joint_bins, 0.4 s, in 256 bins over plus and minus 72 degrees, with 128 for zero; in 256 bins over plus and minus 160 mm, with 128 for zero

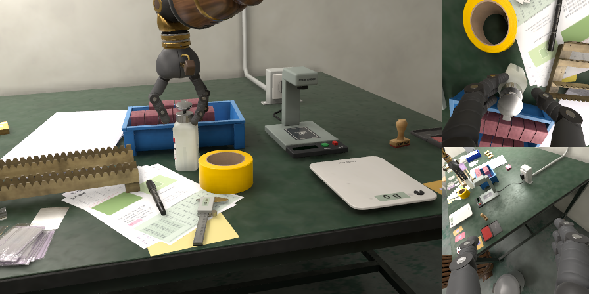R joints 35 29 65 73 -93 28, 666 -329 337, 26 71 -65, 86 -47 -17, 126, tips 0 -75 145, 23 74 147, 0 74 147, -23 74 147. L joints 31 36 43 32 -81 -112, 537 604 127, 0 -2 -100, -8 100 -2, 58, tips 0 37 144, 23 -21 150, 0 -38 147, -23 -40 147. Torso joints 925. Camera -424 717 397, 92 -19 -34, -21 -98 -3

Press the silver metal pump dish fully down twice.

128 128 128 128 128 128 255 128 128 128 128 128 128 128 128 128 128 128 128 128 128 129 128 127 128 124 128 129 128 128 121 126 128 127 128 128 129 128 128
